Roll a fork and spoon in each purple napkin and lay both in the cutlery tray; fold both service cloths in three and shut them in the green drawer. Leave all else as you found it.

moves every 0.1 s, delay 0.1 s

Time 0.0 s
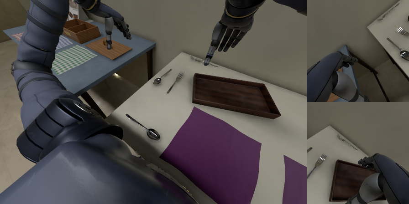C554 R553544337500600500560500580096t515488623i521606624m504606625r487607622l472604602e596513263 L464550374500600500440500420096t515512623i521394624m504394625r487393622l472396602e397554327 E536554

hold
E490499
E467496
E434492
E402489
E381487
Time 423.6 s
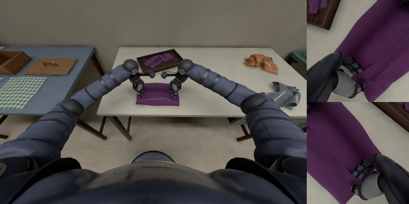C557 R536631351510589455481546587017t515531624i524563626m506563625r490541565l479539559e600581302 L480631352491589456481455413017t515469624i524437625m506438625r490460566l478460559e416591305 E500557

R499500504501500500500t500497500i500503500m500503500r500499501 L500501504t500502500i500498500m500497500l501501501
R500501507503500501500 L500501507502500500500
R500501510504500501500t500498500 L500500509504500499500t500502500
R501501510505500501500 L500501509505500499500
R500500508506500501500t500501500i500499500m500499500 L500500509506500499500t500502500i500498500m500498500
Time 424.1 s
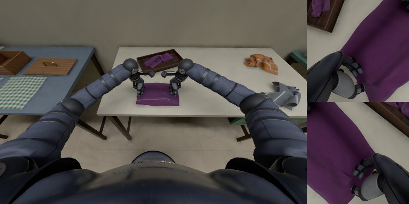C557 R536632356509591460481541589022t515528624i524565626m506565625r490540566l479539560e599582302 L480632356492591459481459411021t515471624i524435625m507435625r490460566l479461560e416591305 E500557

R500494504507498502500t501508498i499495499m500496499r500500499l500500499 L499495505506501499500
R500486500507495502500t500503500i500496500m500497500r499500500l501500500 L498488500505502499500
R500479498507494502500t501507498i500496499m500497499r500500499l500500499e511490497 L496481498505502499500
R500475498507494502500t501514496i499493498m500494498r500500497l500500497 L494476498505502499500
R500477499507494502500t500501500i500498500m500499500r500501500l501500500 L493476498505502499500
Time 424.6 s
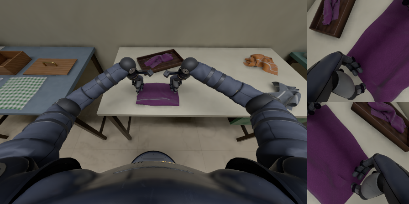C557 R536625357508596473473529592010t516535623i523560625m506562624r490540565l479539559e603580301 L479626358492595470478469408024t515473624i524434625m507433625r490460566l479461560e413590304 E500557

R499481499507493502500t500503499i500497499m500497499r500501499l501500499 L491478498505503498500
R497488499505489503500t499495503i501499501m500498502r500500502l500500502 L486483497505504498500
R496493499503485503500t499498502 L479487496506504498500e475494488
R492496498502483503500t499499502i500499501m500498501 L471489495506504497500e468493482
R488497498503482503500t501507498i499496499m500496498r500500499l500500499 L463489495506505497500
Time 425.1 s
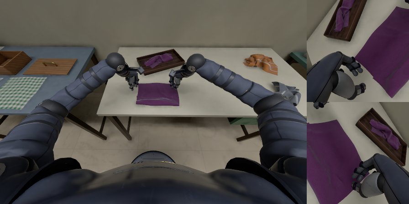C557 R534618357508598484453518586005t515537624i524556625m506557626r490540566l479539559e607577298 L470616357494598481471480407024t515473624i524433625m507433625r490460566l479461560e403586301 E500557

R486498498503482503500t500501500i500499500m500499500r500500501l501500500 L456490494506505497500
R484498497502482503500r500500501 L452491493505505498500
R481498497502482504500r500500501l500500501 L449491493505505498500
R479498497503482504500i500501500 L449492493506505497500
R478499497503483503500 L450493493506504497500
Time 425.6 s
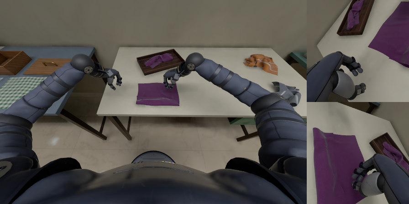C557 R525616356506599491425510565002t515538624i524555625m506556626r490540566l479539560e606577299 L445610354498600492461492408024t515473624i524433625m507433625r490460566l479461560e382580283 E500557

R478499497503483503500 L452493494506504498500
R477499497503482503500 L457495495506505498500
R478499497502482503500 L465496495506505497500
R478499497502482503500 L475497496506505497500
R478500497502483503500 L483498498505504498500
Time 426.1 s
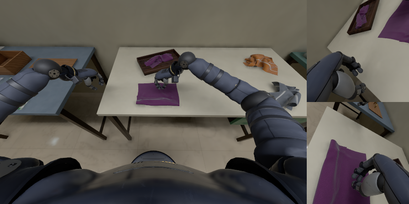C557 R513616355502600498407503536002t515538624i524556625m506556626r490540566l478539560e599579304 L422607351503600504453505412024t515473624i524433625m507433625r490460566l479461560e368568262 E500557

R478501498502484502500 L492500499
R477501498501485501500 L498500500
R476501498500485500500e477498512
R475502498500485500500e476496512
R475503498500486500500
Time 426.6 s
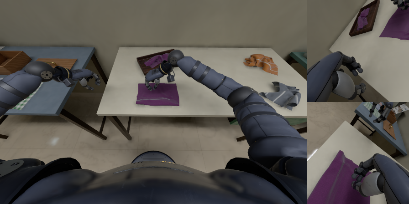C557 R499616354500600500400500506002t515538624i524556625m506556626r490540566l478539560e588580309 L418607351504600507450508414024t515473624i524433625m507433625r490460566l479461560e366564257 E500557

R474503498500486500500
R474503498500485500500
R473504498500485500500
R472505498500486500500
R475505499500487500500
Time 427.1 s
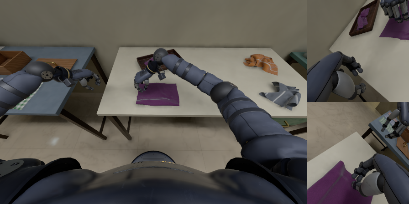C557 R484619353500600500402500478002t515538624i524556625m506556626r490540566l478539560e572579315 L419607351504600507450508414024t515473624i524433625m507433625r490460566l479461560e366564258 E500557

R486502499
R496500500500498500500
hold
hold
hold
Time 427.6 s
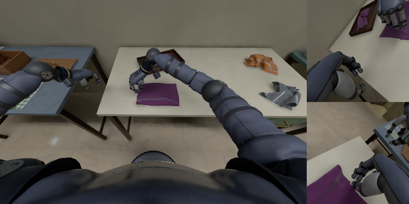C557 R479620353500600500405500469002t515538624i524556625m506556626r490540566l478539560e563578316 L419607351504600507450508414024t515473624i524433625m507433625r490460566l479461560e366564258 E500557

R500502500
R500510499
R501519499
R501522500
R501523500
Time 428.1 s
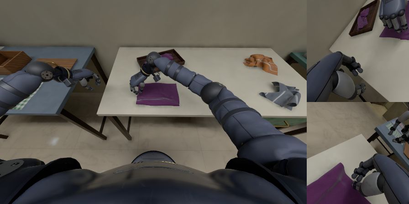C557 R479625353500600500405500469002t515538624i524556625m506556626r490540566l478539560e563580315 L419607351504600507450508414024t515473624i524433625m507433625r490460566l479461560e366564258 E500557

R500522499
R501521501500501500500
R504512510501507500500
R507504519501513500500
R510503523500515500500e507497501
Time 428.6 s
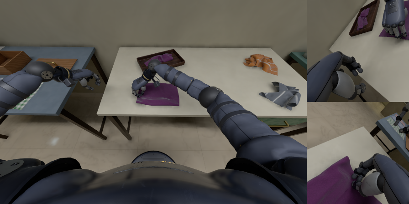C557 R480634356500600500403500476002t515538624i524555625m506555625r490540566l478539560e562585314 L419607351504600507450509414024t515473624i524433625m507433625r490460566l479461560e366564258 E500557

R511503523500516500500e509496502
R513503522500516500500
R515503522500516500500t500498501i500501501
R516503521500516500500
R517503520500516499500m500501501
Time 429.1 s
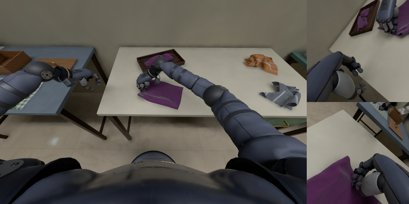C557 R486634368499600500400499505002t515539624i523556625m506555625r490540566l478539560e566583314 L419607351504600507450509414024t515473624i524433625m507433625r490460566l479461560e366564258 E500557

R519503518500516499500m500501500
R520503518500516500500t499498500
R521503516500516500500m500501500
R522503514500516499500i501501500
R522503513500516499500
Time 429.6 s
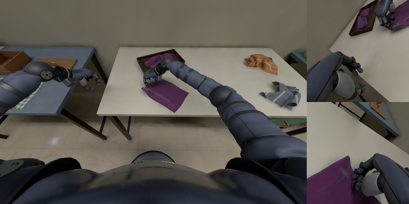C557 R496634377500600500406500535003t515538624i523556626m506556625r490540566l478539560e573583313 L419607351504600507450508414024t515473624i524433625m507433625r490460566l479461560e366564258 E500557

R523503513500516500500
R523503514500516500500
R523503515500516500500
R523503516500516500500m500499500
R523503517500516499500i500501500
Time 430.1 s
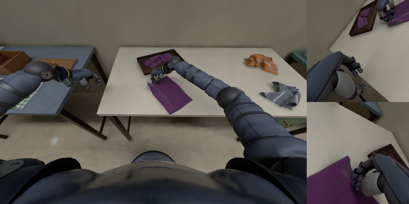C557 R508634384499600500421499561003t515538624i524556625m506556625r490540566l478539560e580583311 L419607351504600507450509414024t515473624i524433625m507433625r490460566l479461560e366564258 E500557

R524503516500516499500
R525503515500516500500e509496499
R526503513500516500500i499501501
R527503512500516500500m500501501
R527503509499516500500
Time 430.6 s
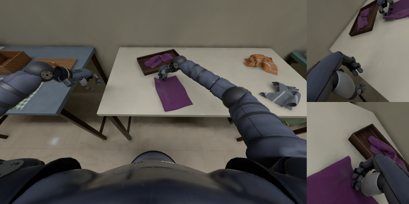C557 R521634392499600501442499582003t515538624i524556626m506555625r490540566l478539560e584581310 L419607351504600507450509414024t515473624i524433625m507433625r490460566l479461560e366564258 E500557

R528503508499516499500m500501500
R528503506500516499500
R529503504500516500500i501501500
R530503503500517500500
R529503501499517499500
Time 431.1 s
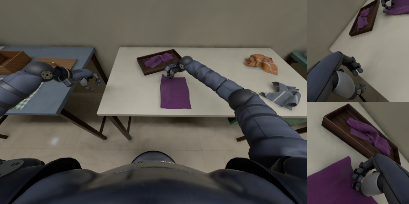C557 R536634396499600501469499595003t515537624i523556625m506556625r490540566l478539560e590582308 L419607351504600507450508414024t515473624i524433625m507433625r490460566l479461560e366564258 E500557

R528503499499516499500
R527503497500515500500t499500500
R518503498500509500500
hold
hold
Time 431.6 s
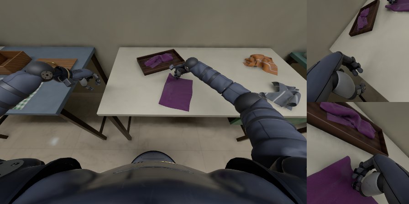C557 R547634395499600501491499600003t515538624i524556625m506556625r490540566l478539560e596583304 L419607351504600507450508414024t515473624i524433625m507433625r490460566l479461560e366564258 E500557

hold
Rt499500501
R503503499499502500500m500499500
R510503495499507500500e507498497
R518503491500512499500m500499500
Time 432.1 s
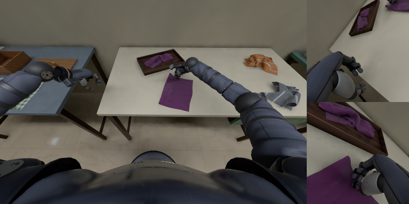C557 R548634395499600500494500600002t515539625i524556626m506556625r490540566l478539560e596583304 L419607351504600507450508414024t515473624i524433625m507433625r490460566l479461560e366564258 E500557

R522503488500514499500t499498500m500501500
R522503486499515500500t499497500m500501500 L501500500
R521503485499516500500
R518503484500515500500t499497500
R516503481500515500500
